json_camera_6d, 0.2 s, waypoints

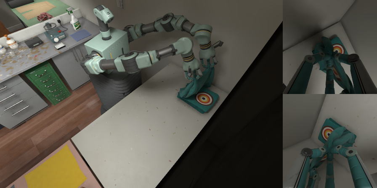R 325 -97 889, 45 63 63, -62 -29 73, 2, tips 0 -10 143, 7 5 142, -7 4 142. L 432 -178 935, 43 62 66, 63 31 -71, 0, tips 0 12 144, 4 -4 141, -5 -3 142. Base. Camera 901, -6 -62 -78
{"right": {"position": [0.325, -0.097, 0.889], "rotation": [-0.640, 0.724, -0.259, -0.620, -0.287, 0.730], "gripper": 0.002, "thumb": [0.000, -0.010, 0.143], "index": [0.007, 0.005, 0.142], "middle": [-0.007, 0.004, 0.142]}, "left": {"position": [0.432, -0.178, 0.935], "rotation": [0.640, -0.724, 0.259, 0.634, 0.307, -0.709], "gripper": 0.000, "thumb": [0.000, 0.012, 0.144], "index": [0.004, -0.004, 0.141], "middle": [-0.005, -0.003, 0.142]}, "base": [0.000, 0.000, 0.000]}

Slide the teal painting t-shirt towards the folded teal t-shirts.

{"right": {"position": [0.308, -0.125, 0.880], "rotation": [-0.652, 0.717, -0.247, -0.643, -0.350, 0.681], "gripper": 0.023, "thumb": [0.000, 0.013, 0.128], "index": [-0.020, -0.011, 0.118], "middle": [0.020, -0.011, 0.118]}, "left": {"position": [0.414, -0.206, 0.926], "rotation": [0.649, -0.723, 0.236, 0.653, 0.370, -0.661], "gripper": 0.025, "thumb": [0.000, -0.012, 0.128], "index": [-0.021, 0.012, 0.118], "middle": [0.022, 0.012, 0.117]}, "base": [0.000, 0.000, 0.000]}
